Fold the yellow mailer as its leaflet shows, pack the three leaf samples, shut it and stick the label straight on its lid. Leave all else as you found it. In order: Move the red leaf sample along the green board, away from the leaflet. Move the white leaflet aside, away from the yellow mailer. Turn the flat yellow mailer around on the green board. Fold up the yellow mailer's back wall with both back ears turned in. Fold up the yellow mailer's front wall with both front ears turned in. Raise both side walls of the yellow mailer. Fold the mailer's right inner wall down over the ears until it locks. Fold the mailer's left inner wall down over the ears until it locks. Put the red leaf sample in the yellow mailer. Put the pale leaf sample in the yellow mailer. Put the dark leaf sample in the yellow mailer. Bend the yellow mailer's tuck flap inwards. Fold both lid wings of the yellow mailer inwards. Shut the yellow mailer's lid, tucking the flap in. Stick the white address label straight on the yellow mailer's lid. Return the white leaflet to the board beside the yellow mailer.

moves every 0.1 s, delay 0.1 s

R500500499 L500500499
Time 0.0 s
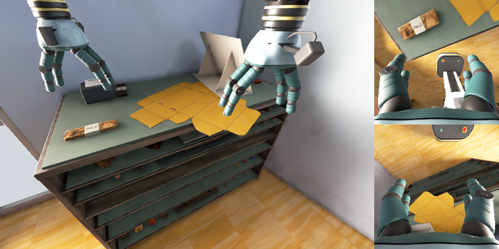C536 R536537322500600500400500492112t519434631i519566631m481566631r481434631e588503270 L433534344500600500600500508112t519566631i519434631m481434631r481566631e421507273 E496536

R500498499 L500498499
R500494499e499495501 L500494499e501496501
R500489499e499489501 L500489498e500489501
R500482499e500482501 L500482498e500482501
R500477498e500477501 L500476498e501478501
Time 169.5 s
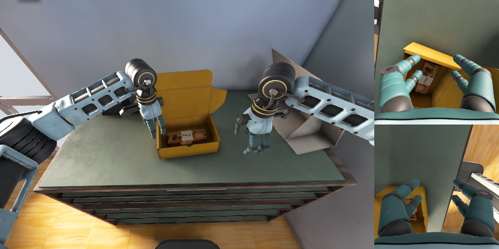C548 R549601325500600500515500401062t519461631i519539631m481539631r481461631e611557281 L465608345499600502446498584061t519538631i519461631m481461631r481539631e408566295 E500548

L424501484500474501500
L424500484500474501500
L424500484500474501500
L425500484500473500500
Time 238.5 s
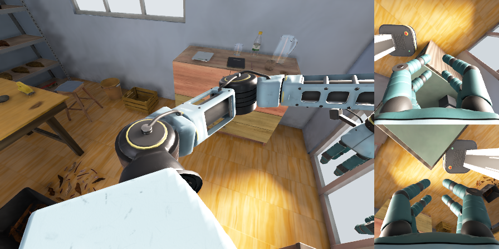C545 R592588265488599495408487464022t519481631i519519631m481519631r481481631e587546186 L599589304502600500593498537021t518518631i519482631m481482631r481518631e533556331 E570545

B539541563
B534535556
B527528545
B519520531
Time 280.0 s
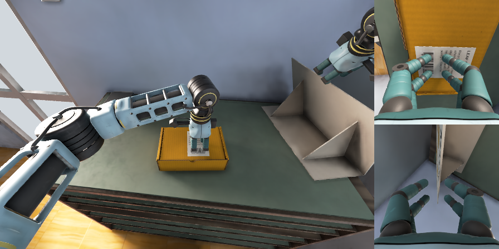C545 R614555364536576555413549490029t518477631i519523632m481523631r481477631e616553273 L509607334500600504497496600019t519517630i519483631m481483631r481518631e438561304 E500545

R504515497500503500500t500502500i500498500m500497500r500502500 L492471498
R506518496t500505498i500493498m500493498r500507498 L479460496m500499500
R507517496t500499500i500502500m500500501r500499500 L465460494m500501500e470478499
R507516497m500501501r500498501 L453465493i500500499e457473494
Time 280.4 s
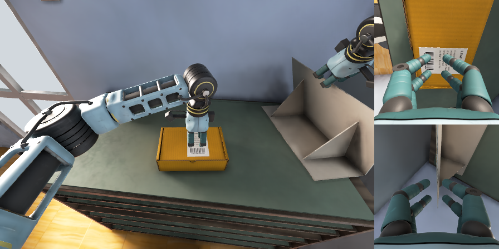C545 R615559363537576554413549492020t518481630i519517630m481519630r481482630e617554271 L505598333500600504497496600021t518519631i519481632m481481631r481518631e436558304 E500545

R507516498t500498501i500504501r500497501e504503493 L445468492500500500500e449472489
R508516499 L441470492r500501500
R509515499 L439470491e449479481
R509515500 L438471491e451479477
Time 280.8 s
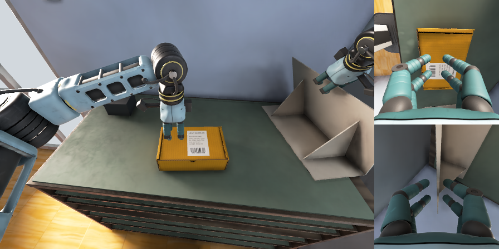C545 R619565363537576554413549492025t518479631i519520631m481520631r481480631e619555268 L488587331500600505497495600021t518519631i519482631m481482631r481518631e420549301 E500545

R508514500 L442473491
R505510499 L458481493
R502505499
L491496498
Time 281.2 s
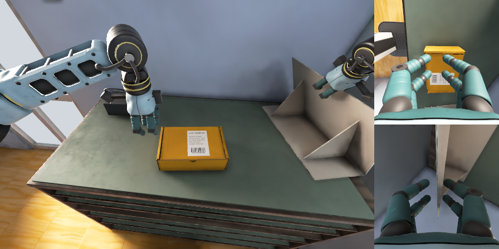C545 R621569364537576554413549492025t518479631i519520631m481520631r481480631e620556266 L471579328500600505497495600021t518519631i519482631m481482631r481518631e405543293 E500545

hold
hold
hold
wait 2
R499498498 L499500500
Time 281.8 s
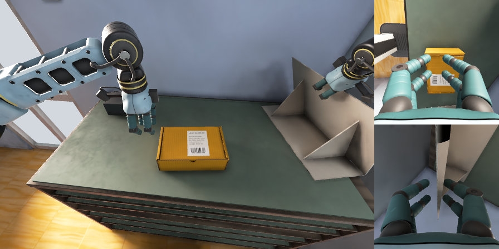C545 R622569364537576554413549492025t518479631i519520631m481520631r481480631e620556266 L470578328500600504497496600021t518519631i519482631m481482631r481518631e404543292 E500545

hold
hold
hold
Rt500505500i500495500m500494500r500505500
hold
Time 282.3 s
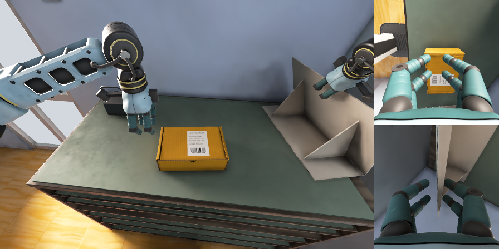C545 R621569363537576554413549492025t518480631i519520631m481520631r481480631e620556265 L470579328500600504497496600021t518519631i519482631m481482631r481518631e404543292 E500545

Rt500505500i500495500m500494500r500505500
Rt500505500i500495500m500494500r500505500
Rt500505500i500495500m500494500r500505500
Rt500505500i500495500m500494500r500505500
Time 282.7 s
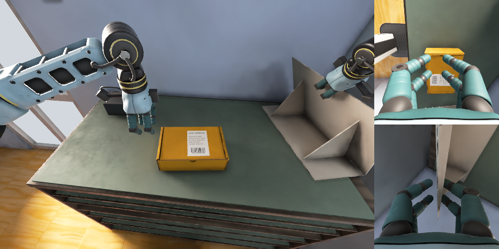C545 R621569363537576554413549492012t518486631i519514631m481513631r481486631e620556265 L470579328500600504497496600021t518519631i519482631m481482631r481518631e404543292 E500545

Rt500505500i500495500m500497500r500505500
Rt500505500i500495500m500500499r500505500
Rt500505500i500495500r500505500
Rt500502500i500499500r500505500
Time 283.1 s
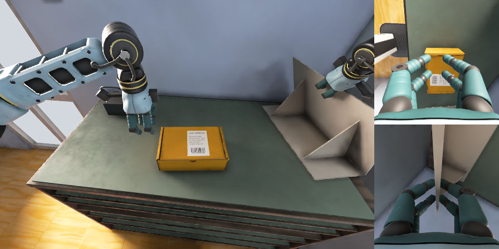C545 R621569363537576554413549492001t518492631i519509631m481510631r481492631e620556265 L470579328500600504497496600021t518519631i519482631m481482631r481518631e404543292 E500545

Rt500505498i500491496m500490497r500507497
Rt500511494i500482491m500481492r500515492
Rt500515491i500475485m500475487r500521486
Ri500477486m500477488r500521487
hold
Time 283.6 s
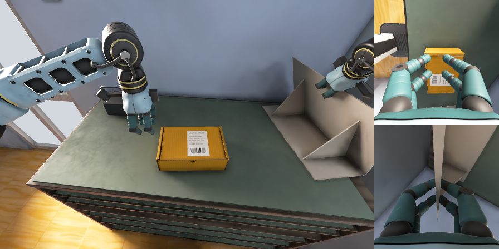C545 R621569363537576554413549492000t518494631i519508631m481508631r481494631e620556265 L470579328500600504497496600021t518519631i519482631m481482631r481518631e404543292 E500545

hold
R509494499500500502500m500479488
R520489500500500505500
R529485501499500507500
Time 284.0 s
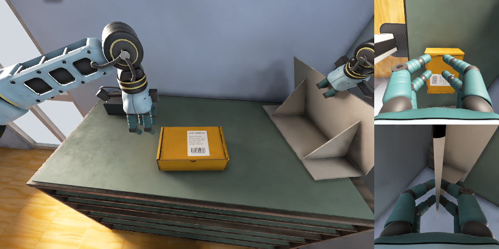C545 R623568364536576554412547492000t518494630i519507631m481507630r481494630e621556265 L470579328500600504497496600021t518519631i519482631m481482631r481518631e404543292 E500545

R533483502499500507500
R532482502500500507500
R528481501500501507500
R515478500
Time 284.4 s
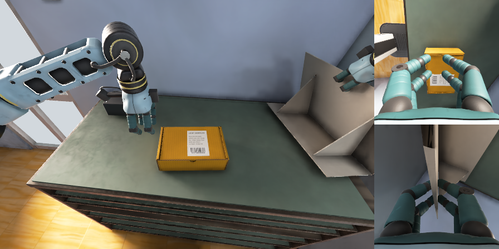C545 R634563365529580553408539491000t518494630i519507630m481507630r481494630e620554266 L469579328500600504497496600021t518519631i519482631m481482631r481518631e403543292 E500545

R499477499500502502500
R477479498500505500500
R458484497500508500500
R445490497500511500500
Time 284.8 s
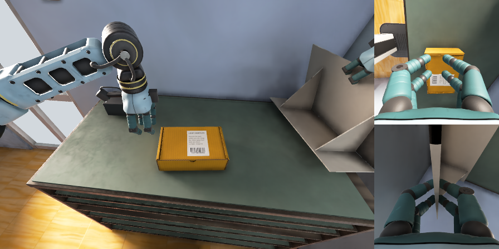C545 R633557365528581552407536494000t518494630i519507630m481507630r481494630e618552270 L469579328500600504497496600021t518519631i519482631m481482631r481518631e403543292 E500545

R438494497500512500500
R435497497500512500500
R435498496500512500500
R436500496500511500500e480495525
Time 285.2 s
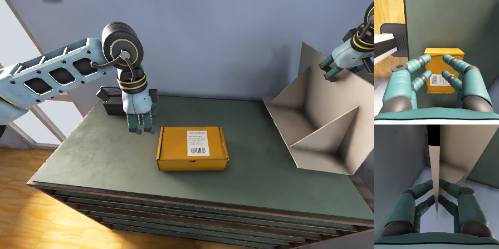C545 R613555364535581547407536507000t518494630i519507630m481507630r481494630e615552275 L470579328500600504497496600021t518519631i519482631m481482631r481518631e404543292 E500545

R438500496500511500500e479490524
R447502496500510500500e481487520
R457505497500508500500e484488516
R471509497e491492508
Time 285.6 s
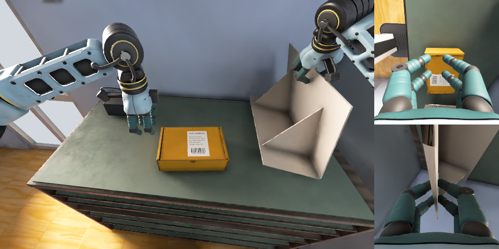C545 R594556363541581543409536519000t518494630i519507630m481507630r481494630e609550283 L470579328500600504497496600021t518519631i519482631m481482631r481518631e404543292 E500545

R482512498500502500500e495497505
R488513499e497500503
R488513500500500499500e496498504
R484512502499500497500t500513493i500478487
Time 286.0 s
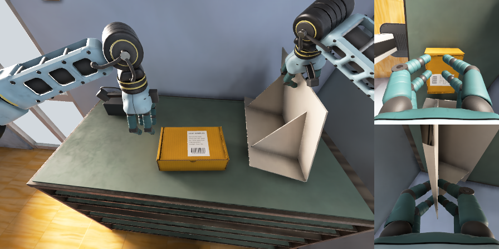C545 R587560363542581542409536522000t518494630i519507630m481507630r481494630e606548285 L470579328500600504497496600021t518519631i519482631m481482631r481518631e404543292 E500545

R480510503499500495500
R477510504499500494500e485496513
R475510504499500494500e484494513
R476509504499500495500e483493513
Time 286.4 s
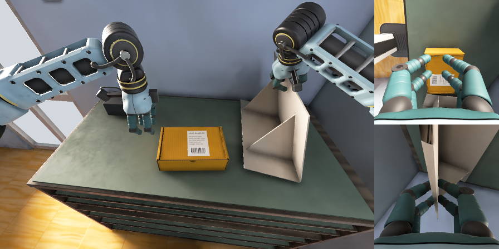C545 R581564364547579540412541521000t518494630i519507630m481507630r481494630e603547287 L470579328500600504497496600021t518519631i519482631m481482631r481518631e404543292 E500545

R477509504499500495500e483493512
R478510504498500495500e483493511
R480509503499500496500e484494510
R486506502499499497500
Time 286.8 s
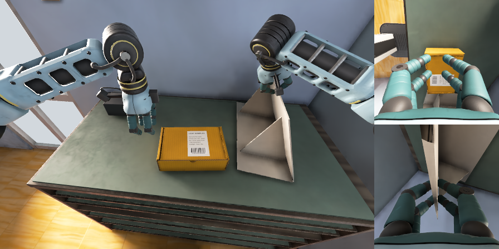C545 R573568366551576539414547521000t518494630i519507630m481507630r481494630e598545291 L470579328500600504497496600021t518519631i519482631m481482631r481518631e404543292 E500545

hold
R497500499
hold
hold
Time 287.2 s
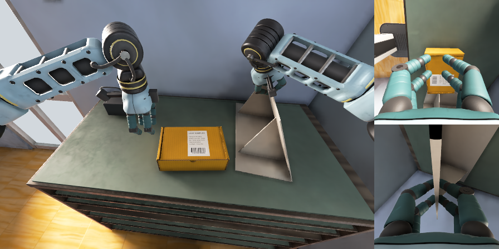C545 R571569367553576539415549520000t518494630i519507630m481507630r481494630e595544293 L470579328500600504497496600021t518519631i519482631m481482631r481518631e404543292 E500545

hold
R500499499
hold
R502499499
hold
R501500499
hold
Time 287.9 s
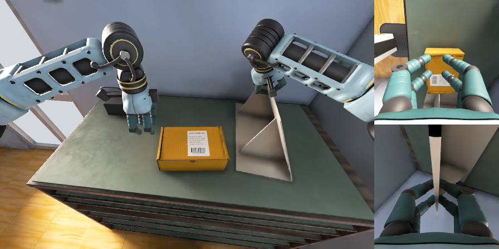C545 R571569367552576539415549520000t518494630i519507630m481507630r481494630e596544293 L470579328500600504497496600021t518519631i519482631m481482631r481518631e404543292 E500545

Rm500478487
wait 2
Rt500507497i500488494m500488494r500511494
Rt500501500i500501500m500501500r500501500
Rt500498500i500502500m500502500r500498500
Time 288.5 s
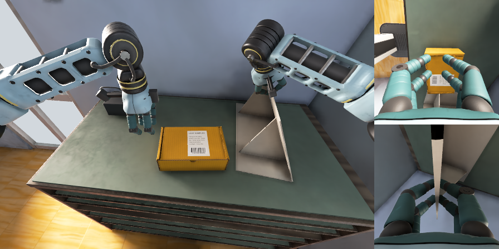C545 R571569367552576539415549520000t518493630i519508631m481508630r481493631e596544293 L470579328500600504497496600021t518519631i519482631m481482631r481518631e404543292 E500545

Rt500496500i500504500m500504500r500496500
Rt500489500i500510500m500510500r500488500
Rt500488500i500512500m500512500r500487500
Ri500508500m500508500r500491500
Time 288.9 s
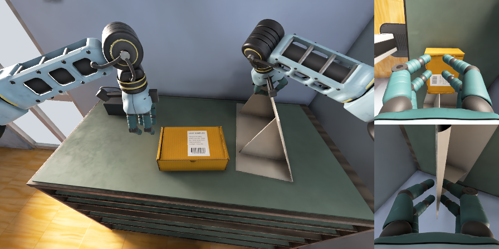C545 R571569367552576539415549520013t518486631i519515631m481515631r481486631e596544293 L470579328500600504497496600021t518519631i519482631m481482631r481518631e404543292 E500545

Rt500496500
hold
Rr500499500
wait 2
R493486501e491486503
R486473502e484474504
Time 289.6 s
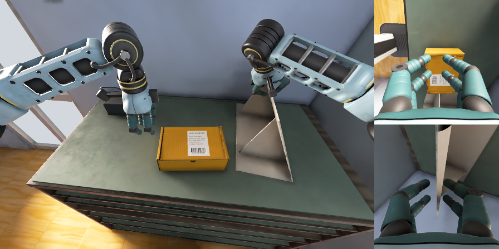C545 R571569367552576539415549520024t518480631i519520631m481520631r481480631e596544293 L470579328500600504497496600021t518519631i519482631m481482631r481518631e404543292 E500545

R480463502e478465504
R479460498e478463501
R482462489e485464496
R486466479e493466490
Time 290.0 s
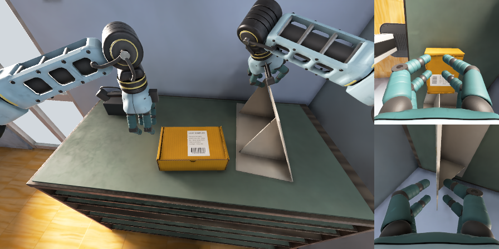C545 R566559368553576539415549520024t518480631i519520631m481520631r481479631e590534293 L470579328500600504497496600021t518519631i519482631m481482631r481518631e404543292 E500545

R490470468e501467484
R494474464e505470481
R497482471e505479485
hold
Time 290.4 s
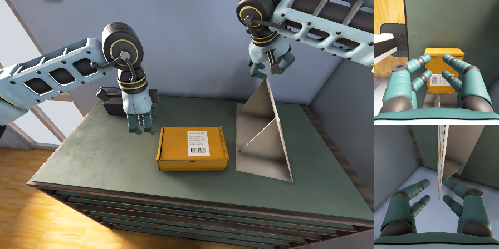C545 R562549359552575540415549520024t518480631i519520631m481520631r481479631e590523289 L470579328500600504497496600021t518519631i519482631m481482631r481518631e404543292 E500545

hold
hold
hold
hold
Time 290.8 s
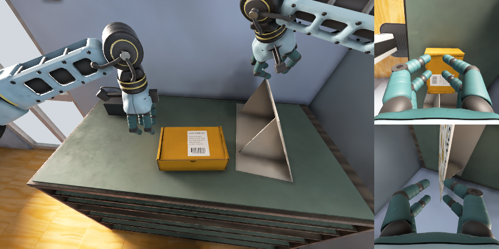C545 R561547356552576539415549520024t518480631i519520631m481520631r481479631e591520286 L470579328500600504497496600021t518519631i519482631m481482631r481518631e404543292 E500545

hold
hold
R499499498
hold
hold
